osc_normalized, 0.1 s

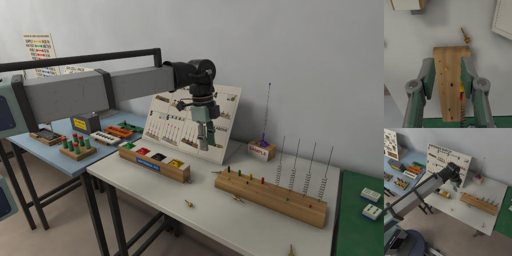R 343 684 134, 12 0 -99, 0 100 0, 32. Base. Camera 665 128 476, -52 75 -41, 83 56 -2

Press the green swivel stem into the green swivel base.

[0.127, 0.042, -0.071, -0.009, -0.025, 0.000, 0.33, 0.000, 0.000, 0.000]
